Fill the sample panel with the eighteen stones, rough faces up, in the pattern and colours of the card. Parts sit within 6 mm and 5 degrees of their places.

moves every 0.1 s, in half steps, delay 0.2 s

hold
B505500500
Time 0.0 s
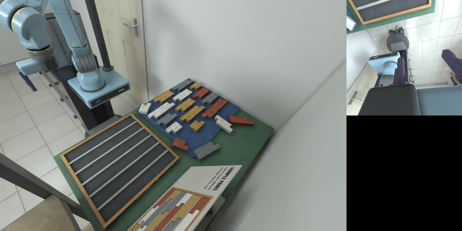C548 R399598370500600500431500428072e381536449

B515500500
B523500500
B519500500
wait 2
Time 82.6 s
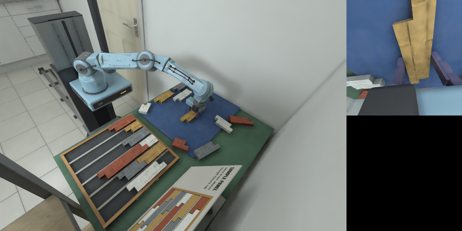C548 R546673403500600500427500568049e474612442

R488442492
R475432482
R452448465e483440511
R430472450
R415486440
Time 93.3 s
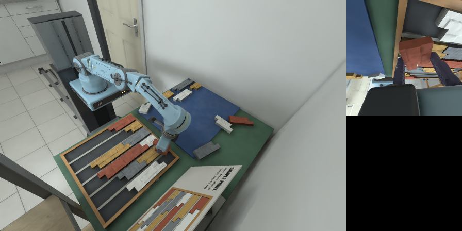C548 R499661347475597506480501402049e454612401

R510502466500414500500
R510502466499414499500
R505504473499422499500e502458520
R501504483499434499500
R495508491499456499500
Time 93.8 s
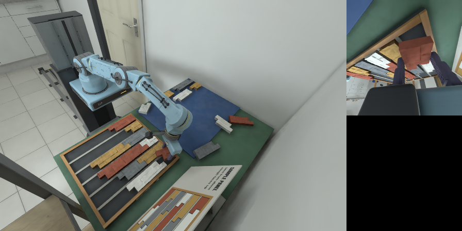C548 R501662339478597486555501417049e454608403

R492514494500478500500
R494516497500494500500
hold
R500500500
R500500500
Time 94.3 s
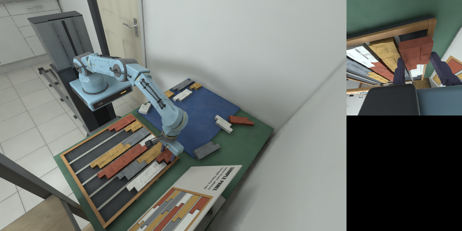C548 R500665337482597482571501430049e453602405

hold
hold
hold
R500504500
R500510500499500499500
R500520500
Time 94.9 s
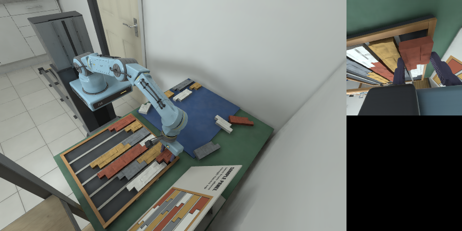C548 R500665337482597482571500430049e453603405

R500524500
R500524500
R500518500
R500510500
R500506500
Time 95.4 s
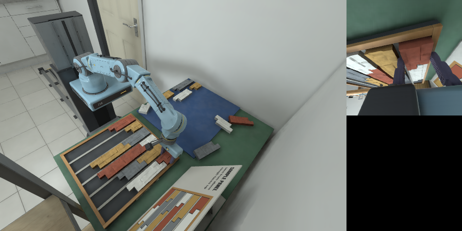C548 R499671337482597481571500430049e454604405

hold
hold
R500502500500500500514
R500502500500500500511
hold
hold
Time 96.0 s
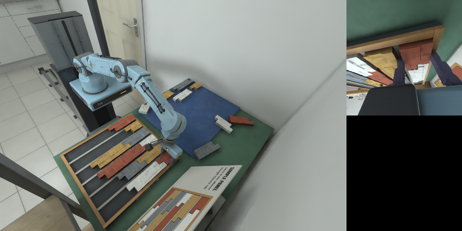C548 R499672337482597481571499430058e454604405

R500490500
R500474500
R502458511
R506446536501500499500
R513452567
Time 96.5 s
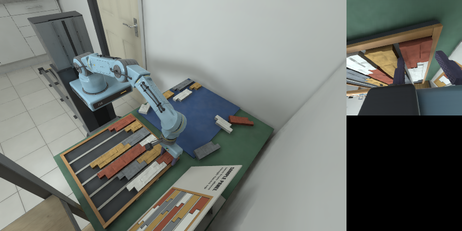C548 R499668337482597481571499430060e454601406

R518472597503500497500
R522494613506500497500
R520498617504500496500
R520498620504498496500
R522500621504498496500
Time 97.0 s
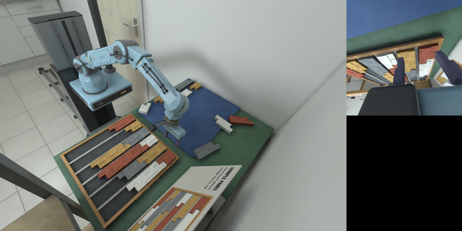C548 R503660360485598484571500430060e454582422

R523502620504500496500e503462571
R523500620506500495500e503466568
R522500621506498495500
R522500618504498496500
R523500620506500497500
